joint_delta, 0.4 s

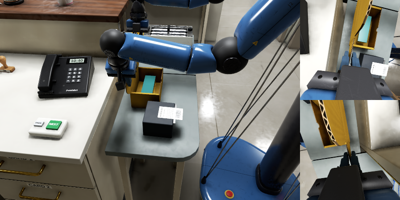R joints -8 38 55 14 -93 -90, 635 -80 166, -4 23 -97, 99 17 0, 11. L joints 7 24 76 25 -98 -84, 592 186 168, 6 -42 -91, -99 -16 0, 11. Torso joints 786. Base. Camera 315 800 657, 22 -72 -66, -96 -28 -2

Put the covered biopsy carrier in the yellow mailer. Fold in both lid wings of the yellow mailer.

R500501494500505501489 L499496503500506502489 B500500500
